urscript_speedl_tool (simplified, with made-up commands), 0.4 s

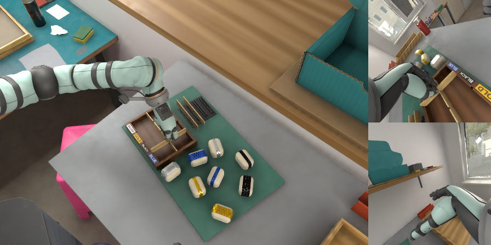R 8 464 90, 38 45 81, 92 -12 -37, 81, tips 13 -10 103, 18 89 104, 3 90 105. L -94 803 495, -1 100 1, -56 -2 83, 1, tips 13 -31 104, 18 -44 106, 4 -44 105. Base. Camera 863, -5 83 56, 100 6 0

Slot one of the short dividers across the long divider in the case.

right: speedl(in_tool([0.000, 0.000, 0.000, 0.00, 0.00, 0.00]), a=5)
right: rq_move(0)
right: set_thumb([0.000, 0.000, 0.000])
right: set_index([0.000, 0.000, 0.000])
right: set_middle([0.000, 0.000, 0.000])
left: speedl(in_tool([-0.002, 0.006, 0.003, -0.25, 0.00, -0.03]), a=5)
left: rq_move(255)
left: set_thumb([0.000, -0.009, 0.001])
left: set_index([0.000, 0.000, 0.000])
left: set_middle([0.000, 0.000, 0.000])
set_base([0.000, 0.000, 0.000])
